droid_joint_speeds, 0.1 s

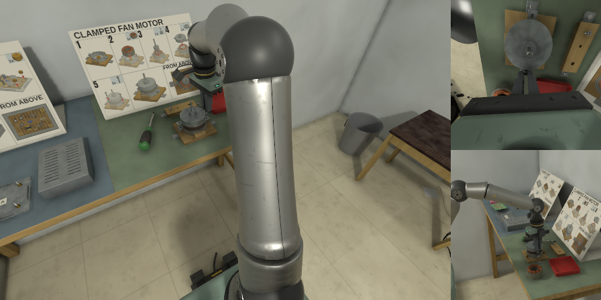R joints 18 26 6 86 -3 68 66, 574 -134 81, 0 0 -100, 98 21 0, 8. Torso joints 329. Base. Camera 2 111 539, 59 -33 -74, -48 -88 0

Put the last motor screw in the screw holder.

[-0.18, 0.21, 0.01, -0.61, -0.02, 0.41, 0.16, 1.00, 0.000, 0.000, 0.000, 0.00]
